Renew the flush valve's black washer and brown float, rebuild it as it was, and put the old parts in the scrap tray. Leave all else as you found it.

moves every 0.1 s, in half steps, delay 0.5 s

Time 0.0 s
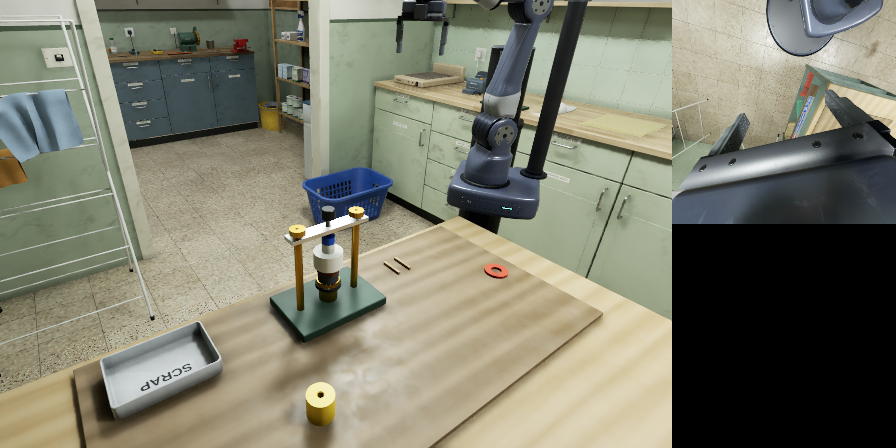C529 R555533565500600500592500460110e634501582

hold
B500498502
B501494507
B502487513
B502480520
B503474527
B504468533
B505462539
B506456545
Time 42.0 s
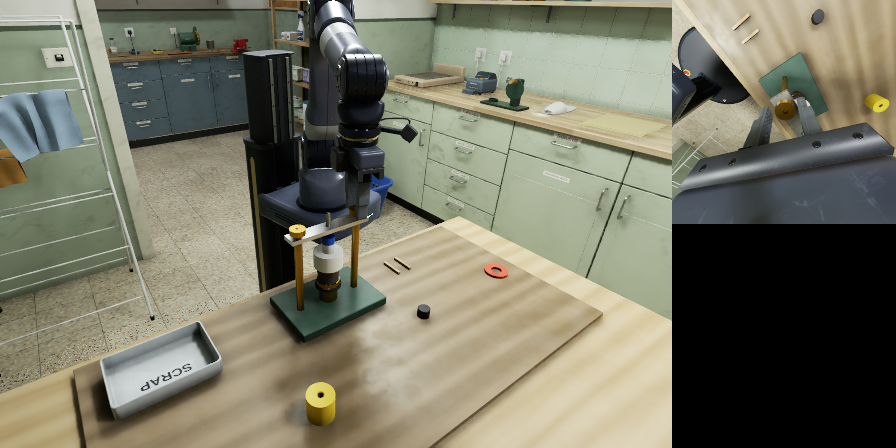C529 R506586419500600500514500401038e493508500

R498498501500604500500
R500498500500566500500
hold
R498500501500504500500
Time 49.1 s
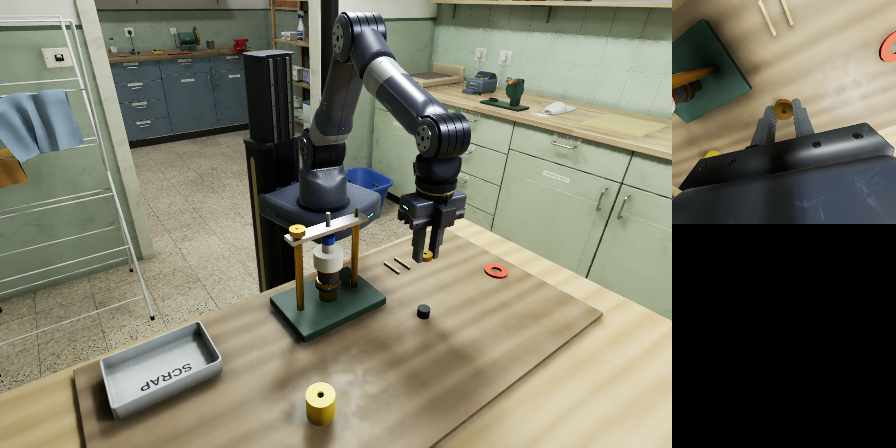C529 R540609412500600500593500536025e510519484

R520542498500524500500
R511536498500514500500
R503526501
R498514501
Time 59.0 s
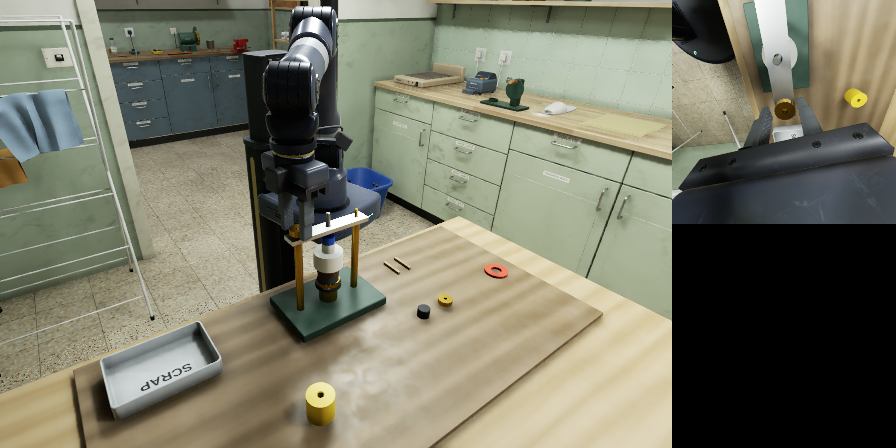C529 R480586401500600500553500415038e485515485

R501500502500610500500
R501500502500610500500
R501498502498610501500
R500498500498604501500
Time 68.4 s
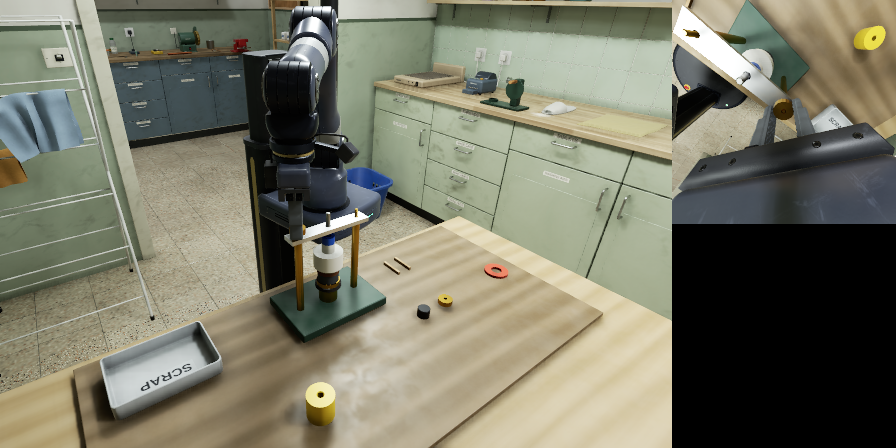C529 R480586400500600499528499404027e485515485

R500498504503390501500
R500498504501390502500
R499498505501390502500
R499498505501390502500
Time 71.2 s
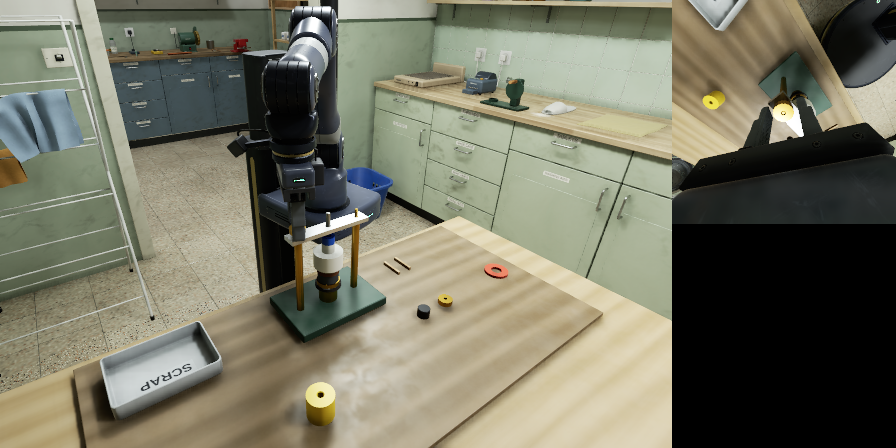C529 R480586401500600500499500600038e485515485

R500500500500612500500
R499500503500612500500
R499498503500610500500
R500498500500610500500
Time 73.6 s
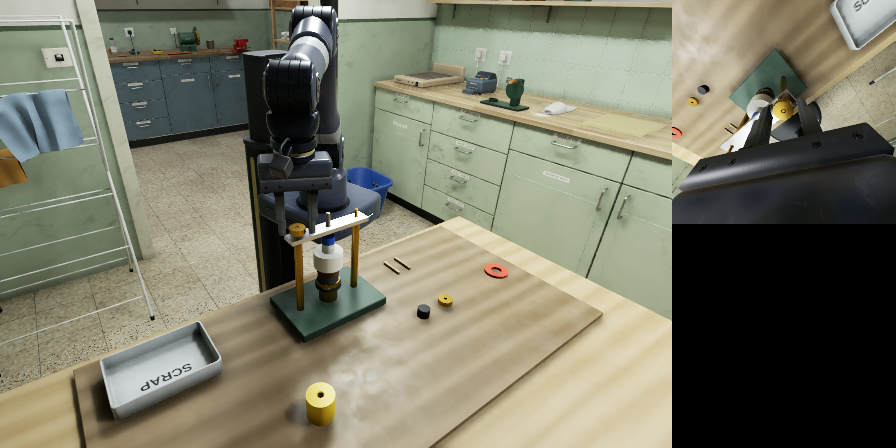C529 R480586401500600500401500483038e485515485

hold
hold
hold
R499498503500454500500
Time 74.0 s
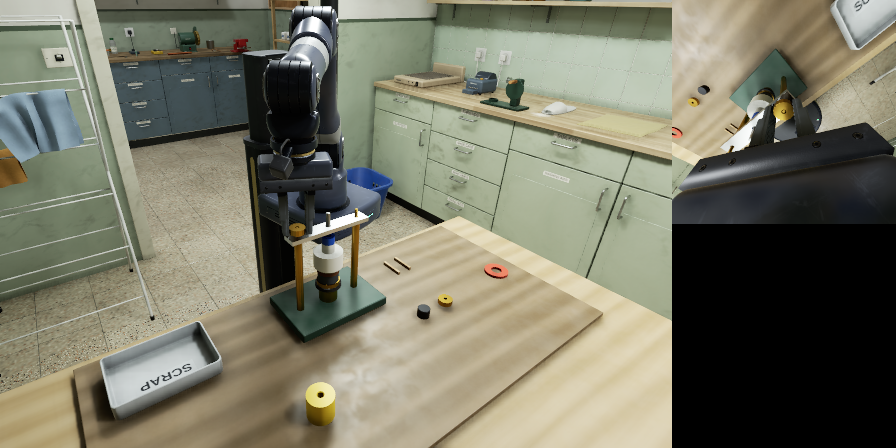C529 R480586401500600500402500483027e485515485

R499498503500408500500
R499498503500392500500
R499498503500392500500
R499498503500388500500
R499498503500390500500
R499498503500390500500
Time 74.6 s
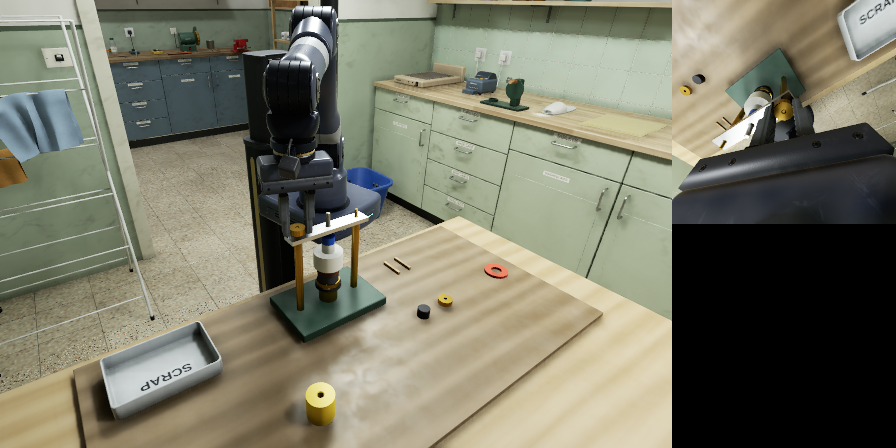C529 R480586401500600500413500451026e485515485

R499498503501390502500
R500498504501390502500
R500498504502390499500
R500498504502392499500
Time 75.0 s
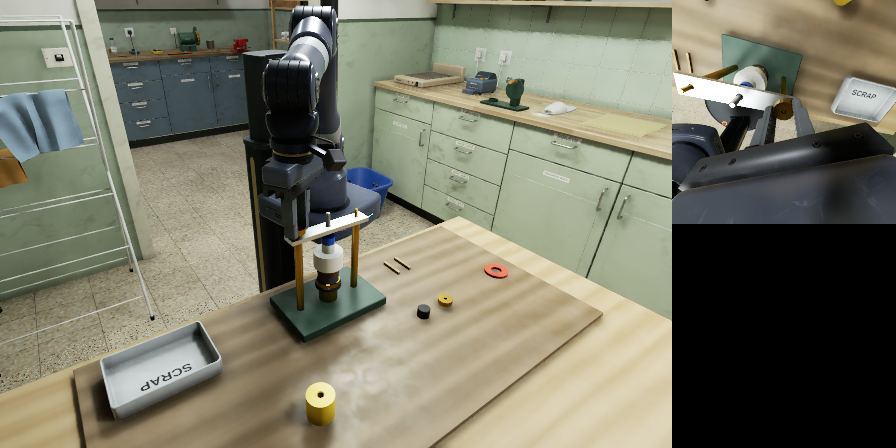C529 R480586401500600499477499403026e485515485

R500498504501390502500
R500498504501390502500
R500498504501388502500
R500498504501392502500
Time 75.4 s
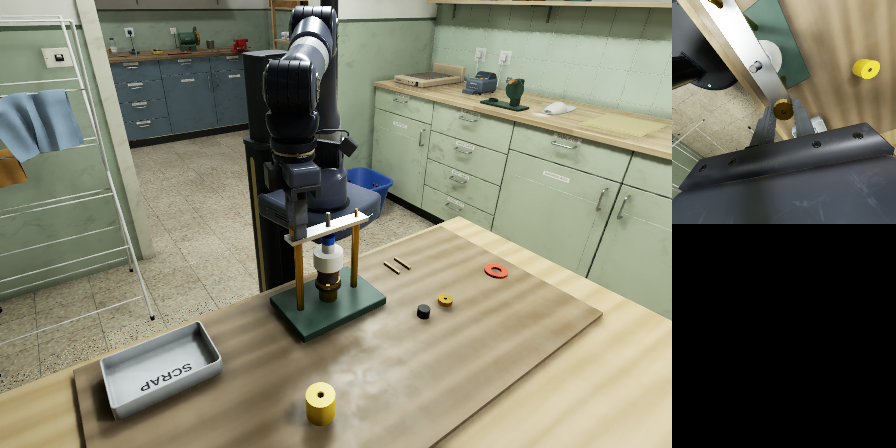C529 R480586400500600499556499417026e485515485

R499498505501390502500
R499498505501390502500
R499498505501388502500
R499498505501390502500
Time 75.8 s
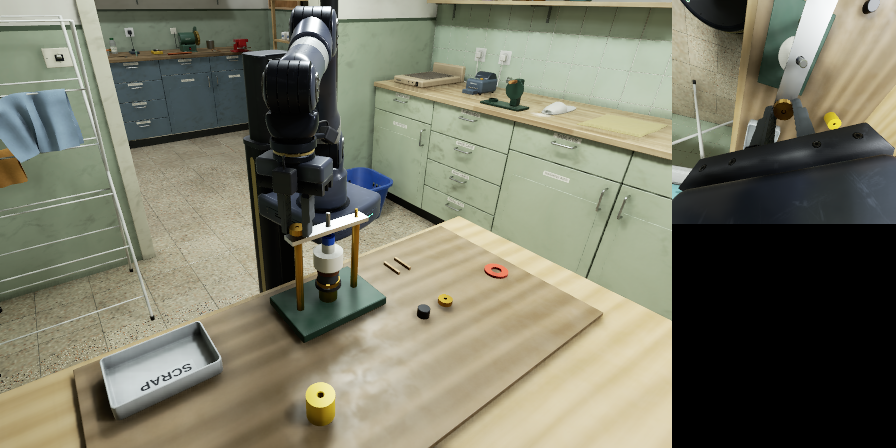C529 R480586400500600499599500485026e485515485

R499498505501390502500
R499498505501390502500
R499498505501392502500
R498498504500390500500
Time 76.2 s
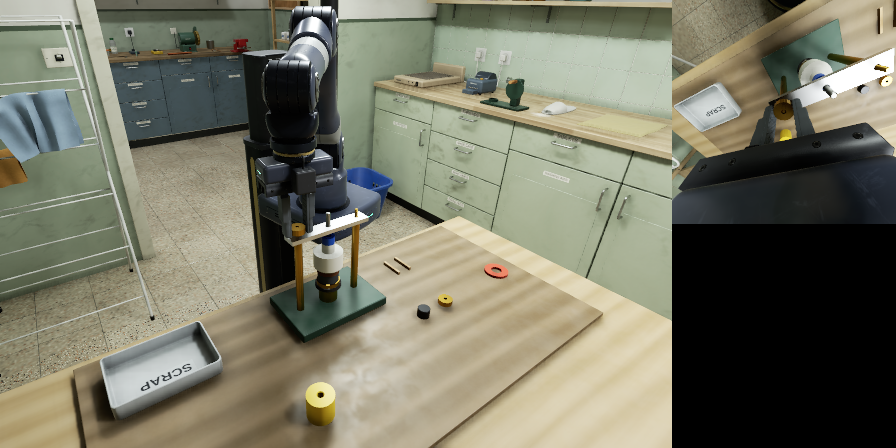C529 R481586400501600499578500563026e485515485

R498498504500390500500
R498498504498390501500
R498498504498392501500
R498498504500390500500
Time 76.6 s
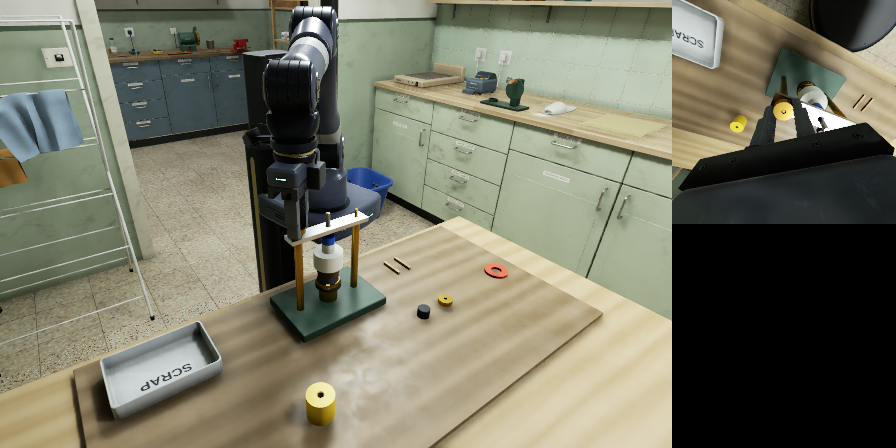C529 R481586401500600500507500600026e485515485

R498498504500396500500
R498498504500434500500
R498498504500478500512
R499498503500536500500
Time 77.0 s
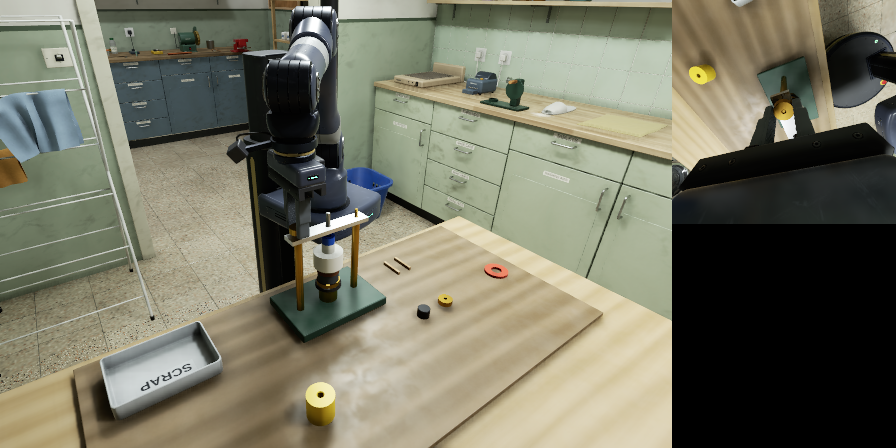C529 R481586401500600500431500573026e485515485

R498498501500586500500
R500500500500608500500
R501500502500612500500
R501498502500612500500
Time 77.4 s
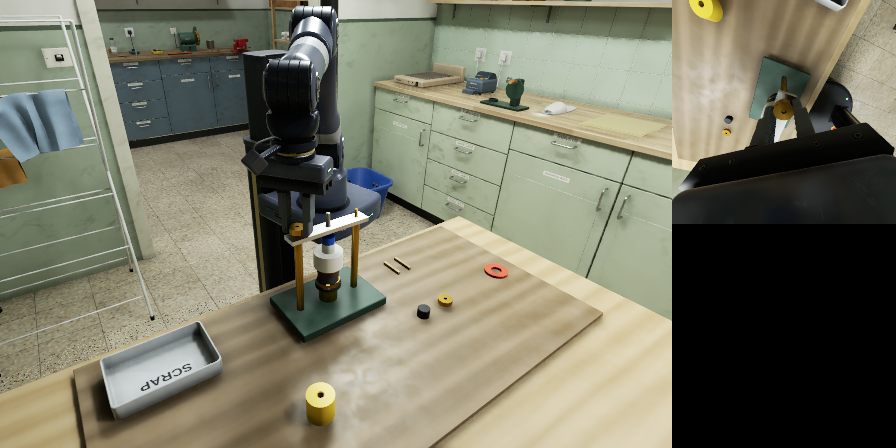C529 R480586401500600500405500530028e485515485

R501498502500610500500
R498500501500610500500
R498500501500612500500
R501498502500610500500
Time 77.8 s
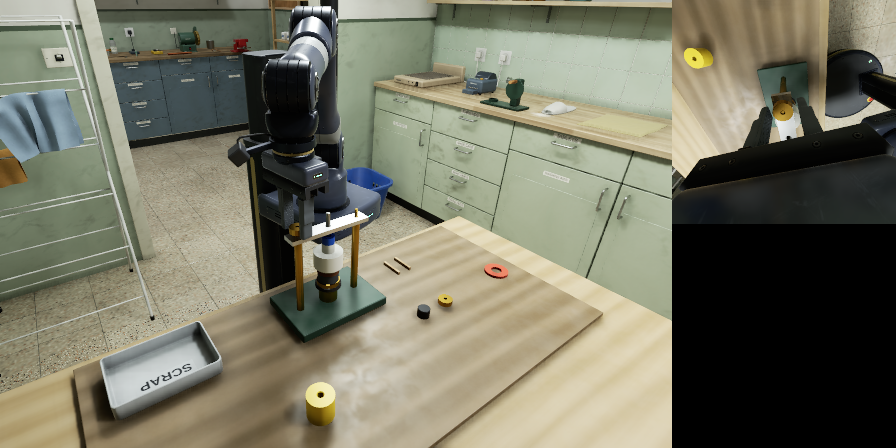C529 R480586401500600500449500586038e485515485

R501498502500610500500
R501498502500610500500
R498500501500610500500
R500500500500610500500
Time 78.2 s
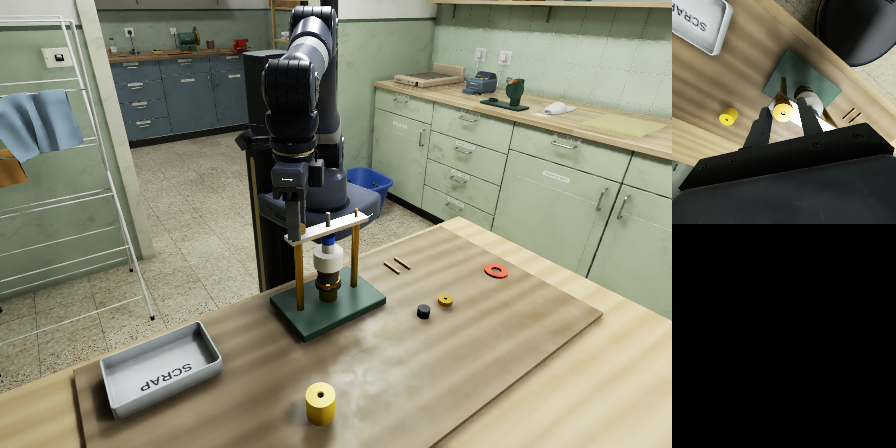C529 R480586401500600500529500596038e485515485

R500500500500610500500
R501498502500610500500
R499498503500610500500
R499498503500610500500
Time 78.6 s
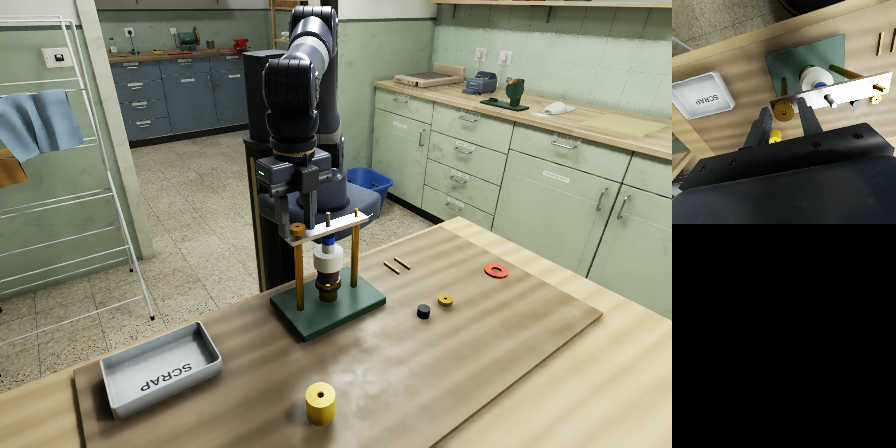C529 R480586401500600500590500543038e485515485

R499498503500612500500
R501498502500612500500
R500500500498610501500
R500500500498610501500
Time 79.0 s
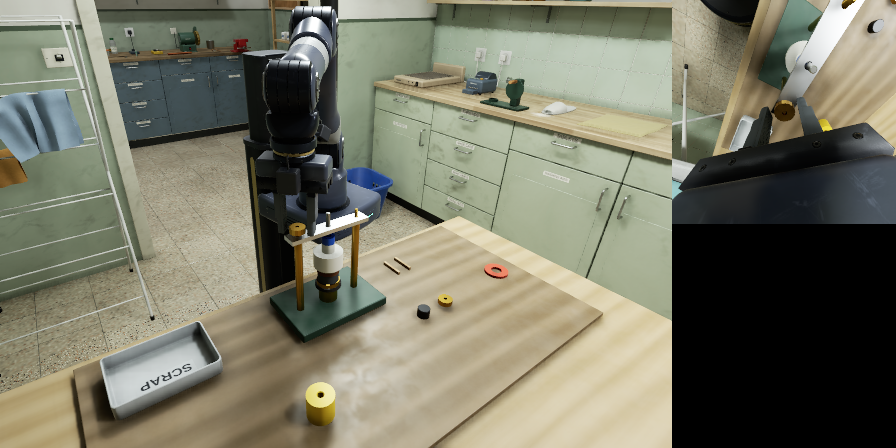C529 R480586401500600500593500462038e485515485

R501498502500610500500
R501498502500612500500
R498500501500612500500
R498500501500612500500
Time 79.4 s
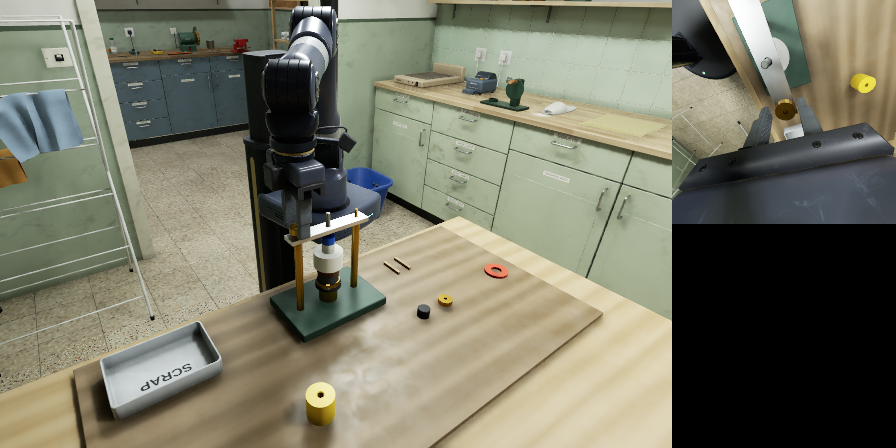C529 R480586401500600500534500406038e485515485

R499498503498610501500
R501498502498610501500
R501498502500602500500
R500500500500564500500
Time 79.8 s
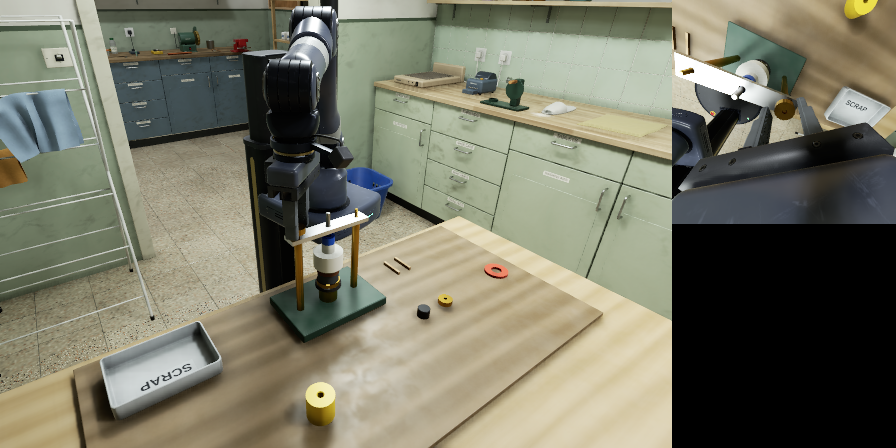C529 R480586401500600500453500412038e485515485

hold
hold
R499498503500500500479
hold
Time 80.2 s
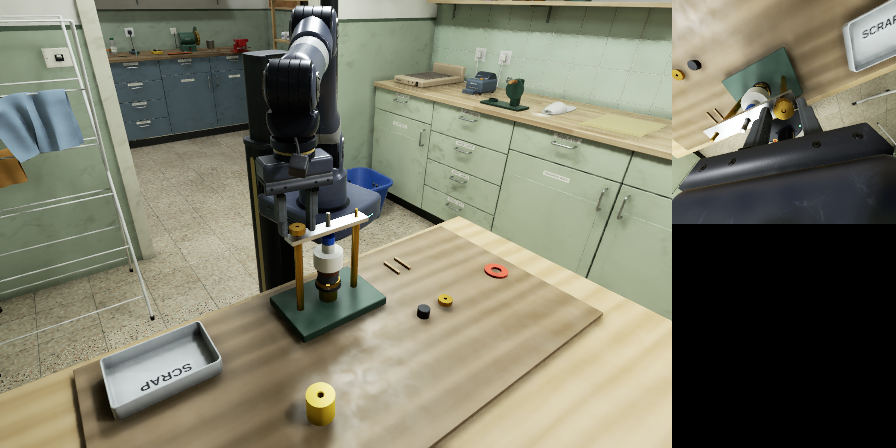C529 R480586401500600500404500473038e485515485

hold
hold
hold
hold
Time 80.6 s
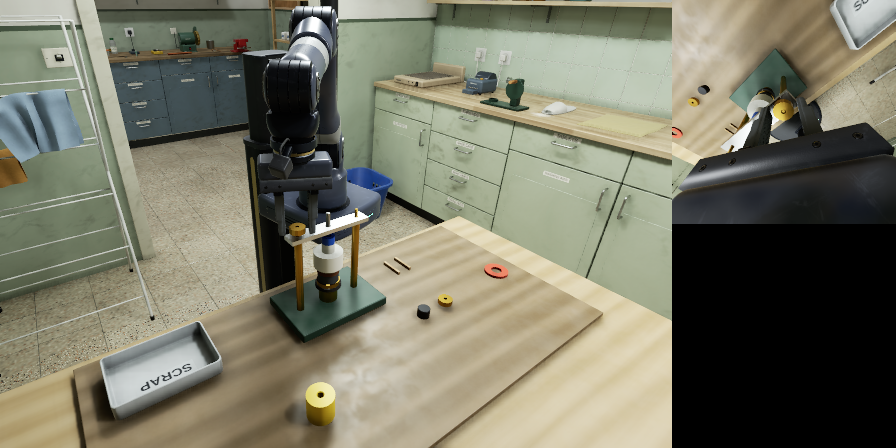C529 R480586401500600500401500483038e485515485

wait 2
R498500501500454500500
R498500501500408500500
R498500501500390500500
R498500501500390500500
R499500503500390500500
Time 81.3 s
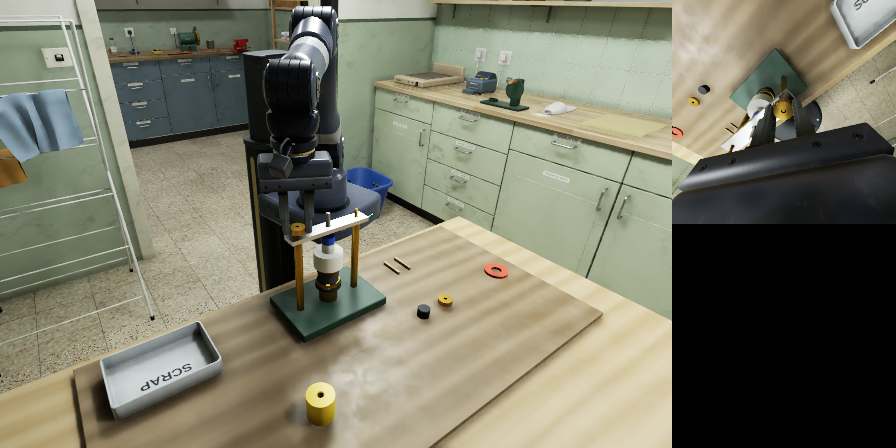C529 R480585401500600500401500483026e485515485

R499500503500390500500
R499500503500390500500
R499500503500392500500
R499500503502390499500
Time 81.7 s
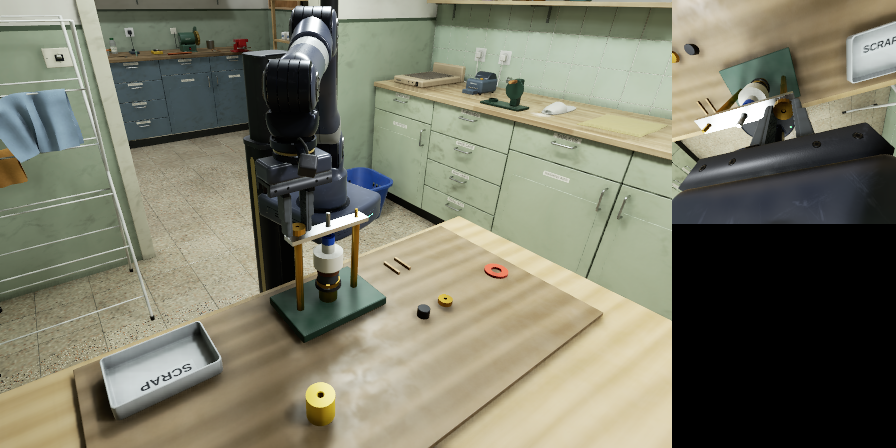C529 R480585401500600500432500427025e485515485

R500500504502388499500
R500500504500390500500
R500500504501392502500
R500500504501390502500
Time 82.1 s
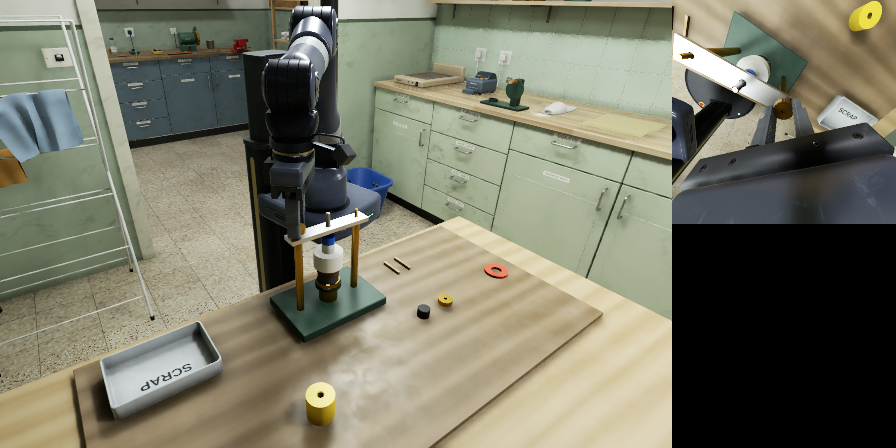C529 R480585401500600499507499400025e485515485

R500500504501390502500
R500498504501390502500
R500498504501392502500
R499498505501390502500
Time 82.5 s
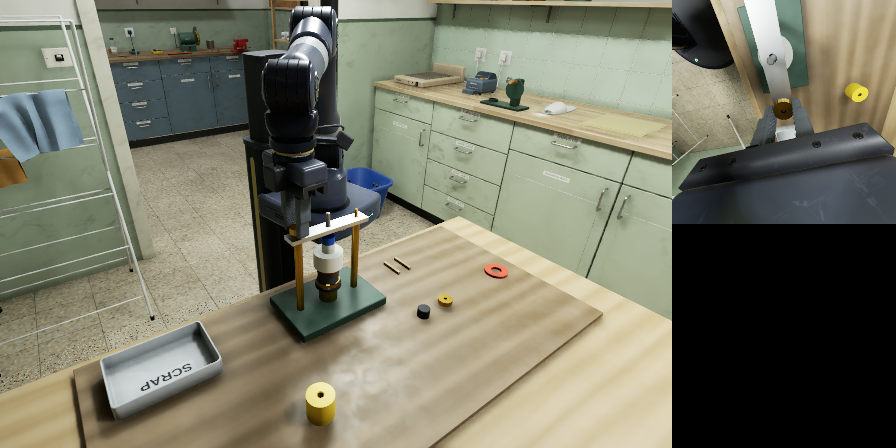C529 R480585400500600499578499438025e485515485

R499496505501388502500
R499496505501390502500
R499496505500390500500
R499496505502390499500
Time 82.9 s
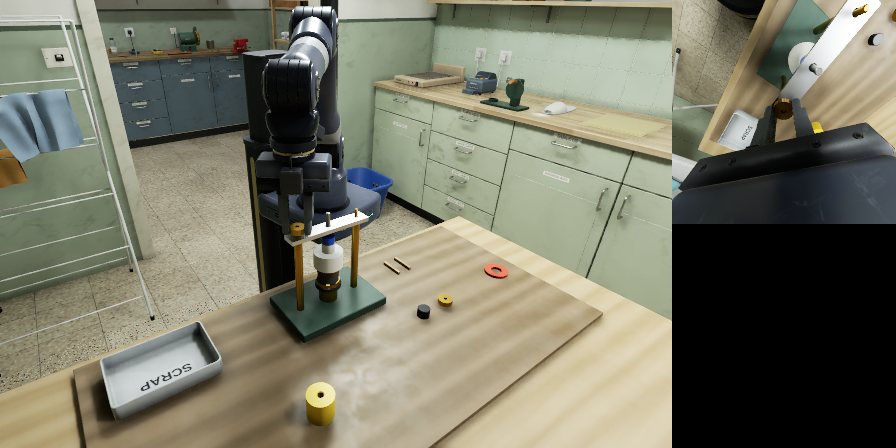C529 R480585400500600499599500515025e485515485

R499496505501390502500
R499496505501390502500
R498496504501400502500
R498498504500434500500
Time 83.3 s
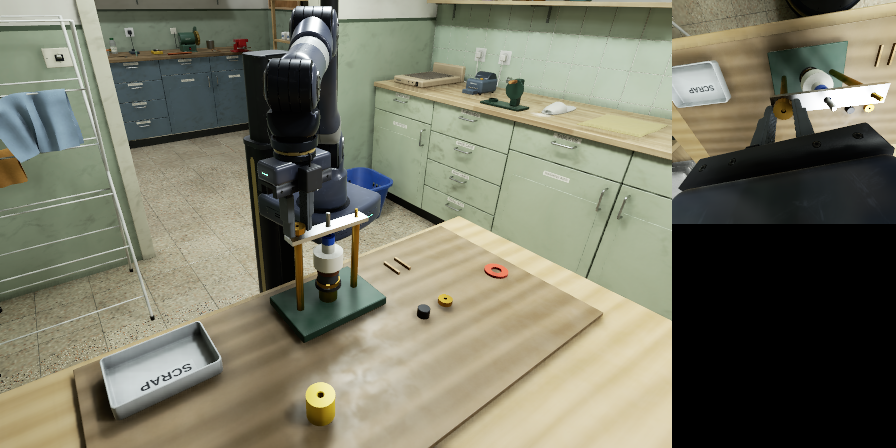C529 R481585400500600499556501583025e485515485

hold
hold
hold
R499482503501504502500
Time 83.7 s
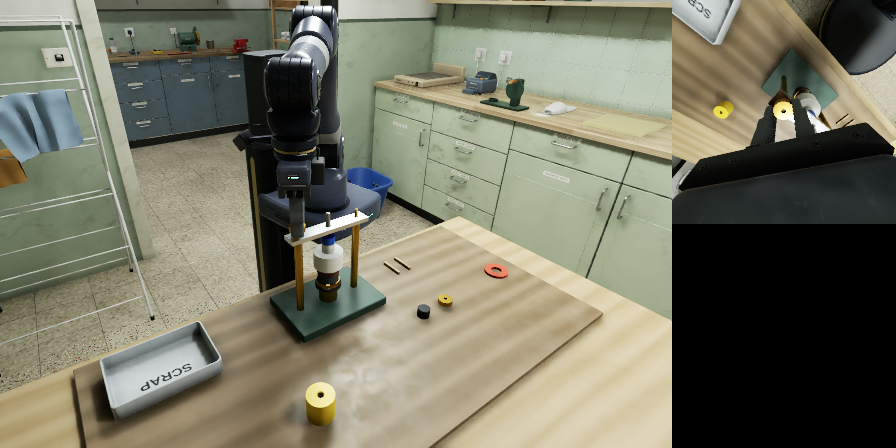C529 R481585401500600500477500597025e485515485

R499468503501508502500
R501458502500520500500
R504458500499530498500
R517466497500536500500
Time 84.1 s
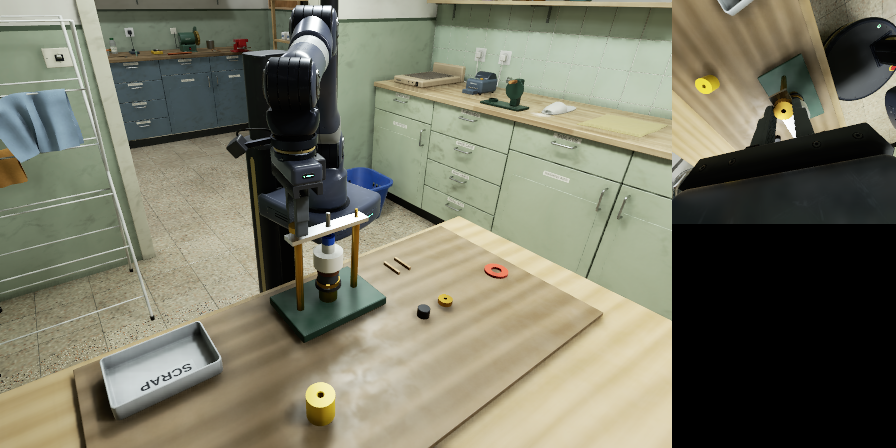C529 R481585401500600499459501591025e485515485

R529478495500536500500
R539488491500534500500
R544498488500534500500
R549508488500536500500
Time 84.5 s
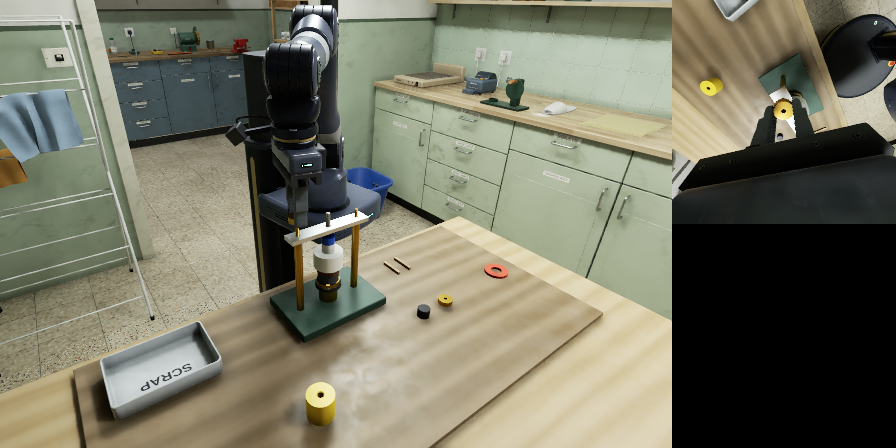C529 R481578401500600500469500595025e485515486

R549516488500534500500
R549526488499534498500
R550536490499536498500
R551544489500538500500
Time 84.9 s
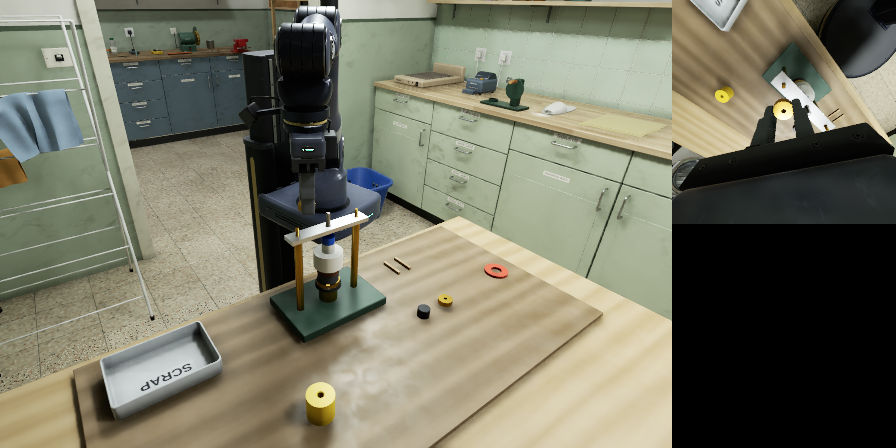C529 R487574399500600500495500600025e488516484

R550550487500536500500
R550554487499536498500
R550556490499536498500
R551560489500538500500
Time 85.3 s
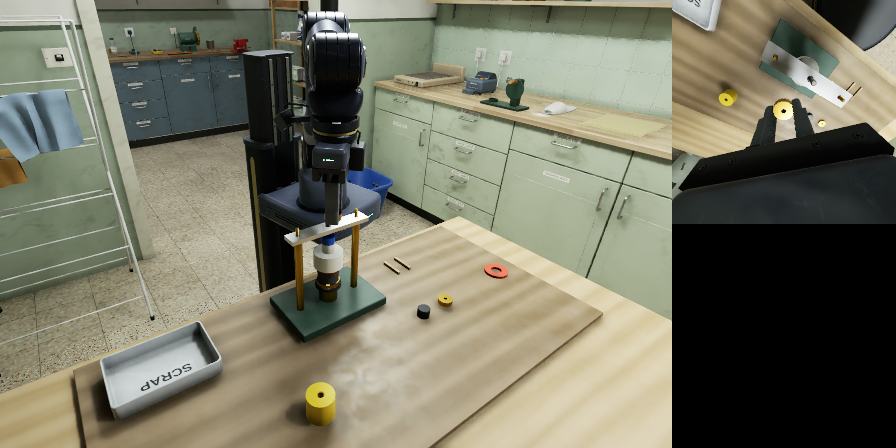C529 R498579396500600500521500598025e493518480

R551562489500538500500
R550564487500538500500
R550564487500536500500
R550566487499536498500
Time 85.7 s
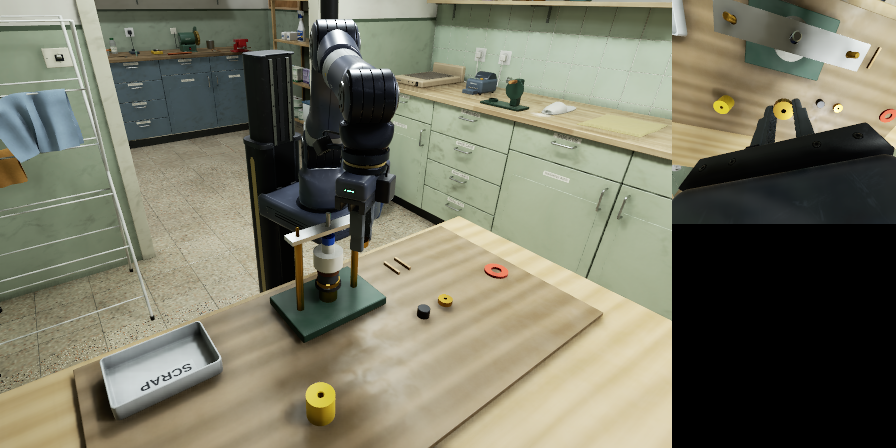C529 R509590393500600500548500588025e497522476

R550564487497536499500
R550562487498536501500
R550564490500536500500
R540556493499530498500
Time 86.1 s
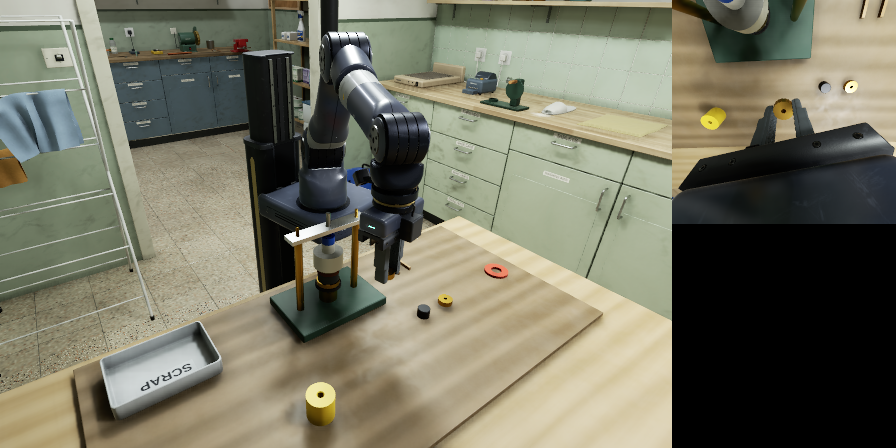C529 R521605390500600500571500571025e503529470

R528546493499522498500
R514534496500512500500
R504528500
R501514502
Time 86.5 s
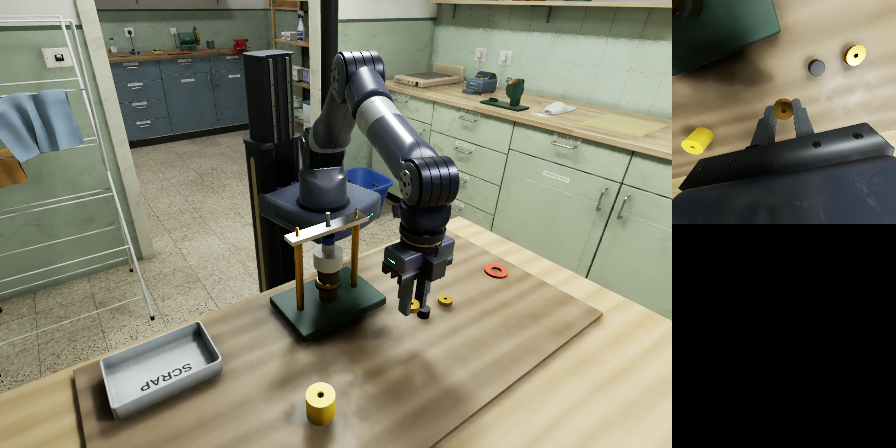C529 R532619387500600500587500549025e510537464

R499508503500500500517
hold
hold
hold
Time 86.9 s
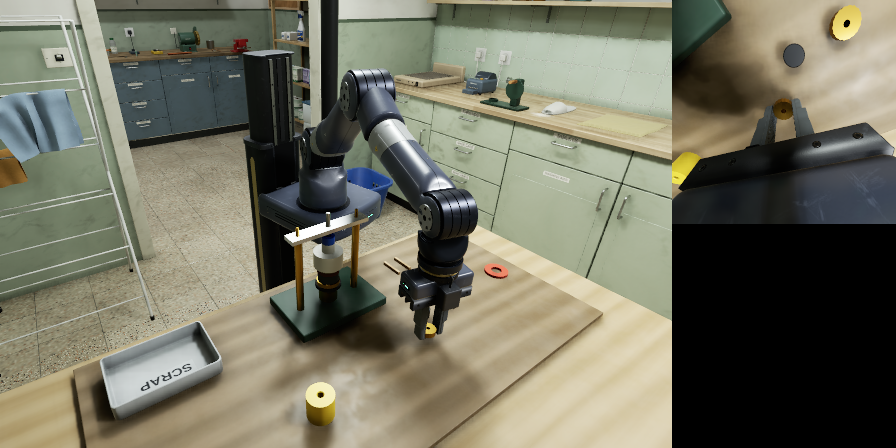C529 R538629386500600500593500536025e512543461

R498498501
hold
hold
R497482502
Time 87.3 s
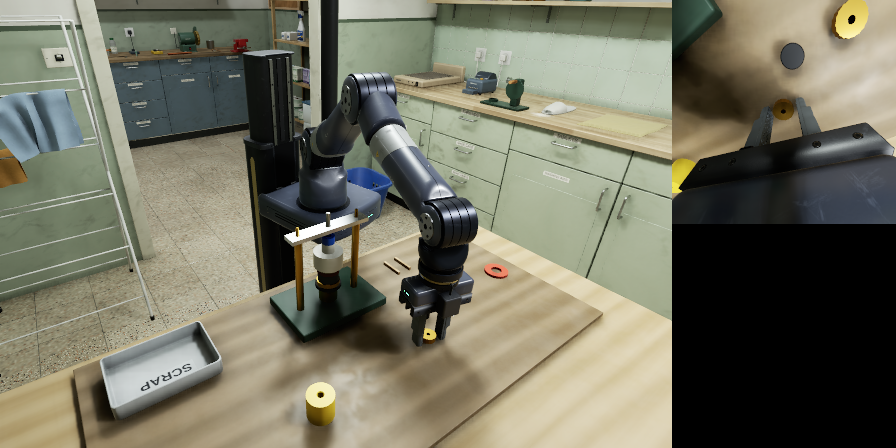C529 R538631386500600500593500536042e513543461

R493462504499504498500
R481444511499516498500
R469434518500526500500
R460428523500532500500
R458428524500536500500
R457428525500536500500
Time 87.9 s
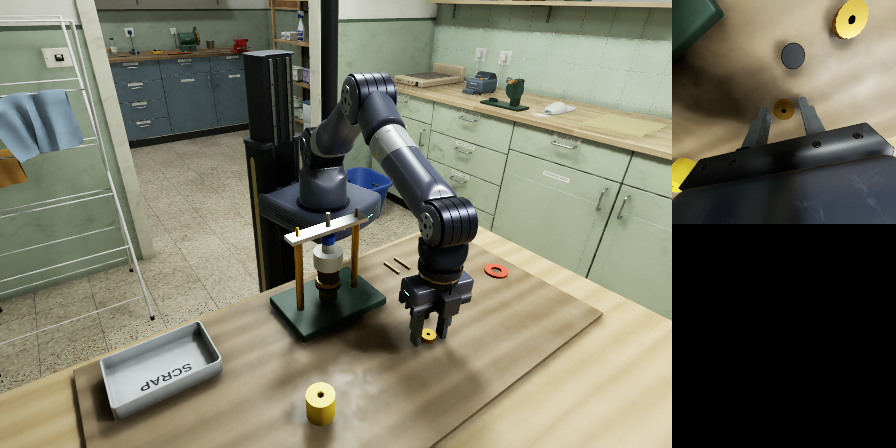C529 R537629386500600500593500536042e512541462

R458428524501536502500
R458428524500536500500
R458430524500536500500
R457430525500536500500
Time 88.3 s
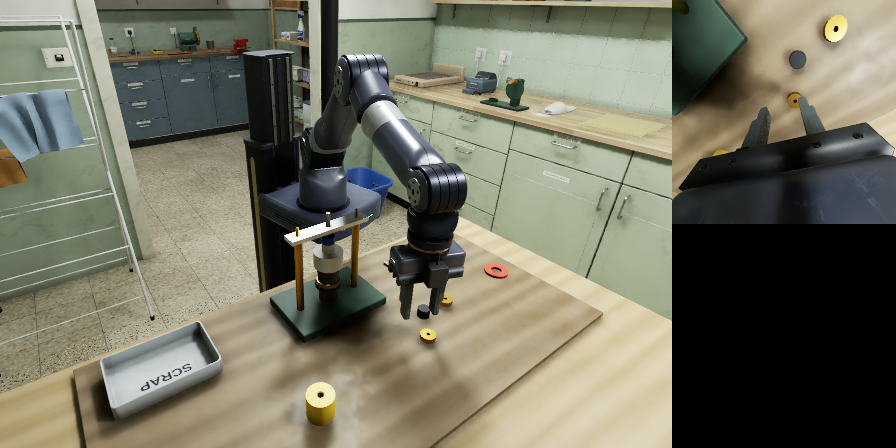C529 R530615389500600500599500516042e507531469

R457434525500536500500
R458436524500536500500
R457440522501536502500
R457446522501536502500
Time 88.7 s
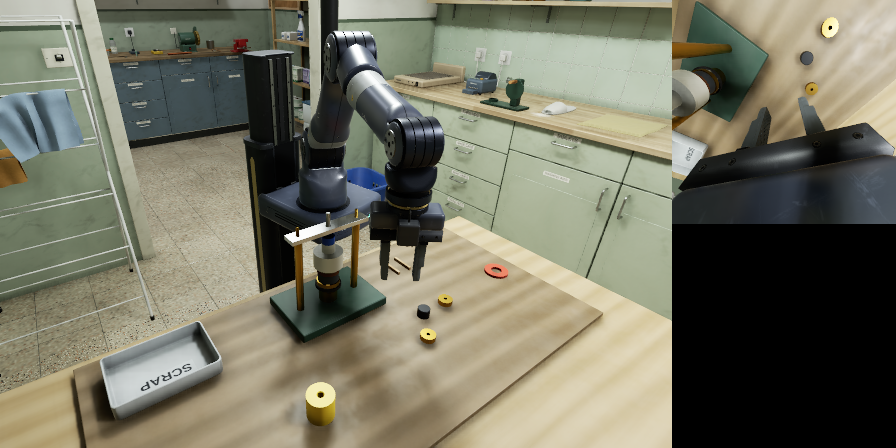C529 R522599394500600499599500489042e501522477

R457450525500536500500
R458460524500534500500
R458468524500534500500
R461482520500532500500
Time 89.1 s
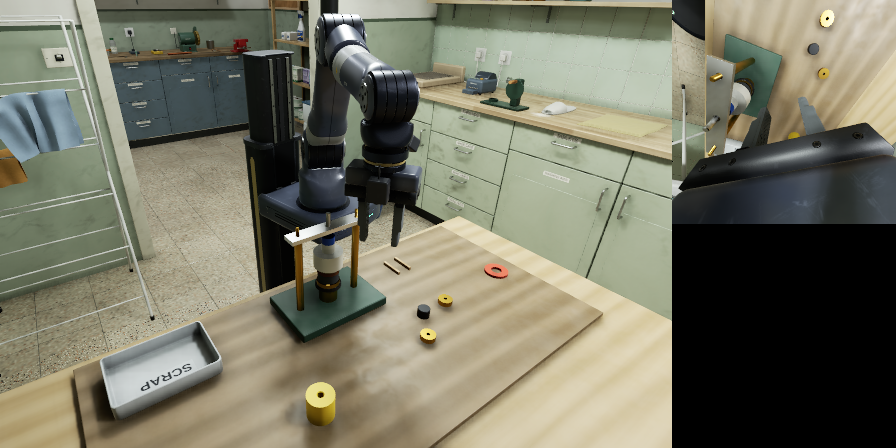C529 R512585399500600499593500462042e497517483

R465494520500530500500
R465504520500530500500
R467512519500528500500
R477520513500518500500
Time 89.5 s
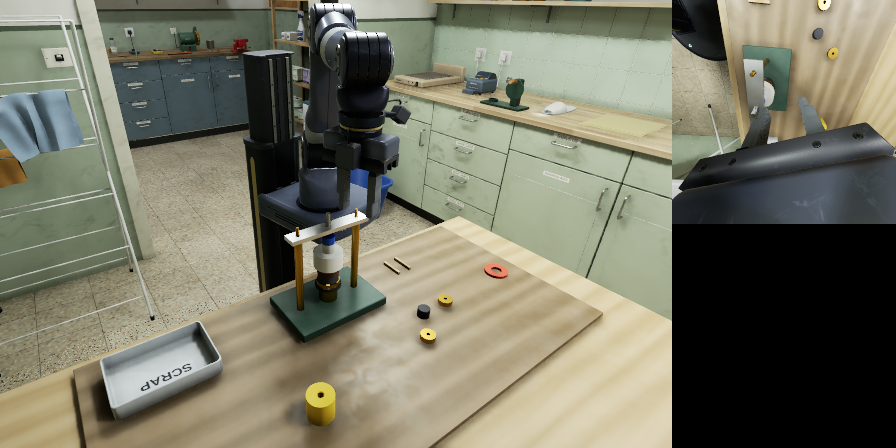C529 R503575404500600499579500439042e493513489

R490524506500508500500
R497516502
R498506501
R501500502500500500500
